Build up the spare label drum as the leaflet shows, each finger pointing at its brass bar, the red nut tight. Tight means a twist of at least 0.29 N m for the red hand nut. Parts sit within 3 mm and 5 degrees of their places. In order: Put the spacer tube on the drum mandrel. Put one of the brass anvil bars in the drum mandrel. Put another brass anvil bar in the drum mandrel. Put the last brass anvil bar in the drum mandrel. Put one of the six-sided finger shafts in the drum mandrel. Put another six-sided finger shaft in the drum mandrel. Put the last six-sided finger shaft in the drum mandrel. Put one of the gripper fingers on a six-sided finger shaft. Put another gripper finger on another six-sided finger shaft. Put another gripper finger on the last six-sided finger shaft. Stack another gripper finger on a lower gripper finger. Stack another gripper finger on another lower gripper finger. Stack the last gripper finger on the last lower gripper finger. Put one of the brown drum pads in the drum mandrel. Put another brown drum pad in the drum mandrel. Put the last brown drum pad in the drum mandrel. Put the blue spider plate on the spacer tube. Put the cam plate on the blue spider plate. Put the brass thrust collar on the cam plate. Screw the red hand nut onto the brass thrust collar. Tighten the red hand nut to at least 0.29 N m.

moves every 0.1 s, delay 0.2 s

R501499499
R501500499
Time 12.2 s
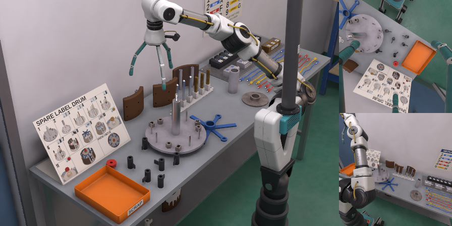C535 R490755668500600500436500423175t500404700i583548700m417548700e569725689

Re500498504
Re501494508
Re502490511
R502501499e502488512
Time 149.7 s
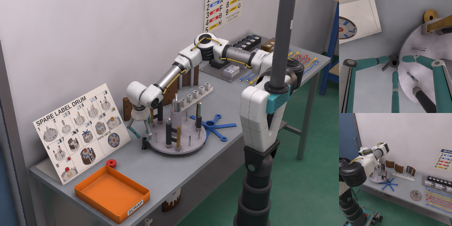C535 R476861709507597524600491504034t500477700i520511700m479512699e546759735

R501509499t500505500i495497500m504498500
Rt500505500i495497500m504498500
Rt500501500i498499499m500499500
Rt500508497i488493495m510494496
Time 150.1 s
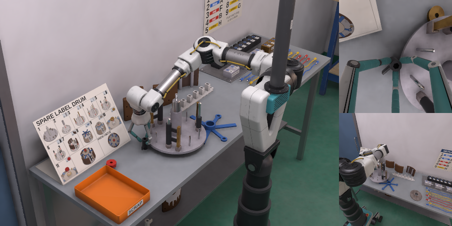C535 R476865709507597524600491504023t500483700i515508700m483510699e545761734

Rt500517493i478488490m520488491
Rt500523491i472484487m528484488
Rt500521492
Rt500516494i477485489m523486490
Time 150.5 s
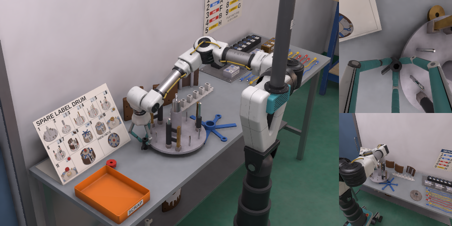C535 R476866709507597524600492504019t500485699i513508699m484509699e545761734

Rt500513496i481488492m519489493
R499499498
R494498496
R488497494
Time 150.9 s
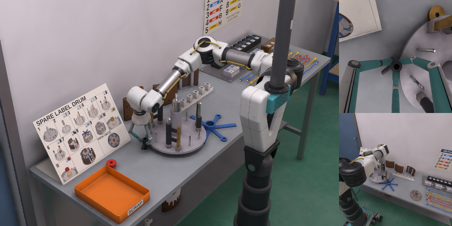C535 R476866709507597524600492504019t500485699i513508699m484510699e545761734

R484495493
R484492493
R490485495
R497477496500502500500
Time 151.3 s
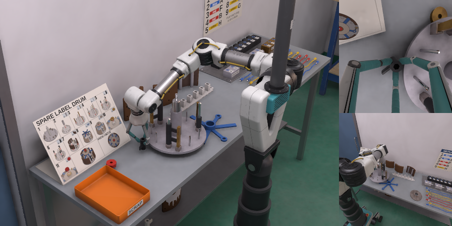C535 R472865708507597524600491504019t500485699i513508699m484510699e543762730

R503466497500505500500e501481502
R509458497500510500500e504473505
R517447497501518500500
R526441496500526500500
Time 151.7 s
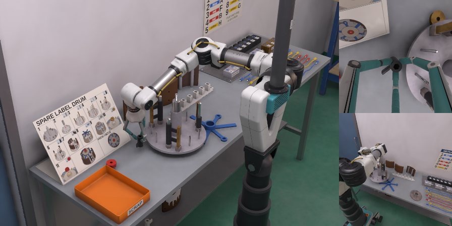C535 R471857707508597524600491501019t500485699i513508699m484510699e543756731

R535438497500535500500t500515495i479487491m520488492
R540439498500541499500t500517494i476486490m523487491e521462518
R543443500500545499500t500519493i474484488m526485489e524462519
R543447502500547499500t500520492i473484487m527485488
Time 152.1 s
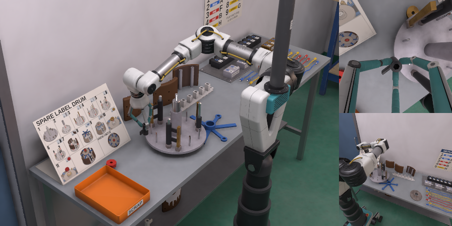C535 R479840706513597521597492475019t500485699i513508699m484509699e547747735

R544452505500547499500
R543456507500548499500e536472525
R543461510499548499500e540473526
R543464512499548499500e545474526
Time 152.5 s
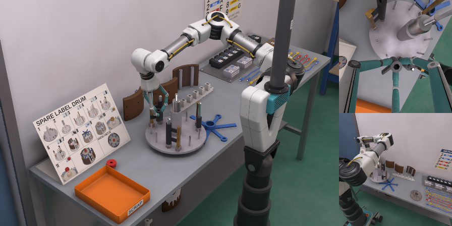C535 R494821707522597511570493429019t500486698i513508699m484510699e557734743

R542467514499548499500e549476526
R542470516499548499500e553479525
R541473518500547499500e557481524
R540477520500547499500e561484522
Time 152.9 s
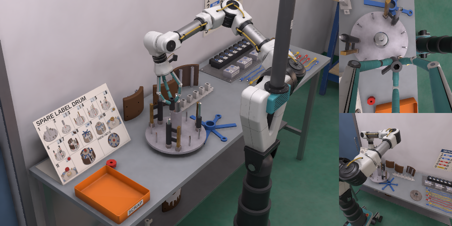C535 R509809710524597497520492402019t500486698i513508699m484510699e573724752

R540481522500547499500e564488520
R539485524499547499500e567493519
R539491526499547499500e569498517
R538498527500546499500e569503515
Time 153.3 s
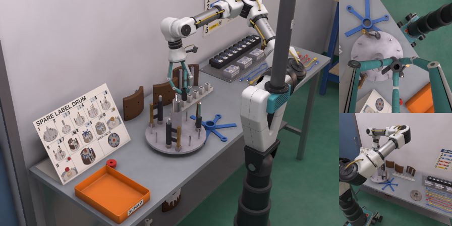C535 R523800717519597484464491407019t500486698i513508699m484510699e594718760

R535510526500543499500e563510512
R529521523500537499500e553514510
R520530517500526499500t500518494i473483487m528484488
R511533510500516499500
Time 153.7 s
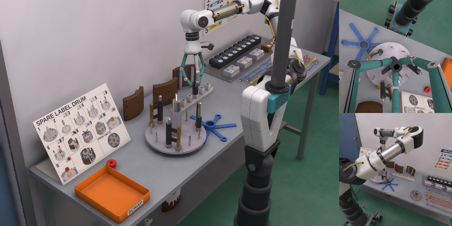C535 R535799726508597475420491440019t500486698i513508699m484510699e618718766

R505529503501507500500
R501521500501503500500
R501511498
R500504498
